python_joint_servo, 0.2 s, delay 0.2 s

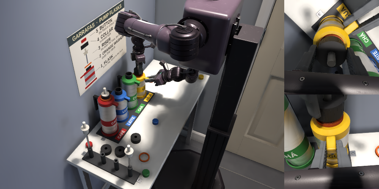R joints 11 35 -96 97 73 -33 35, 375 -115 150, 88 2 -48, 2 -100 0, 17. L joints 85 -16 -121 64 -61 8 37, 435 -116 205, 0 0 -100, -69 72 0, 54. Torso joints 939. Base. Camera -156 964 1111, 35 -66 -67, -88 -47 0
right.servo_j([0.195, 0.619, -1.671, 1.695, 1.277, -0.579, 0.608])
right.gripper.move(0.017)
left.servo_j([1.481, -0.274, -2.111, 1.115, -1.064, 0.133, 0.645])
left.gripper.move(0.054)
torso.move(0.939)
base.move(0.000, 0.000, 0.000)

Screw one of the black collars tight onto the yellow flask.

right.servo_j([0.196, 0.621, -1.671, 1.699, 1.276, -0.581, 0.606])
right.gripper.move(0.000)
left.servo_j([1.484, -0.270, -2.119, 1.121, -1.055, 0.138, -0.218])
left.gripper.move(0.044)
torso.move(0.938)
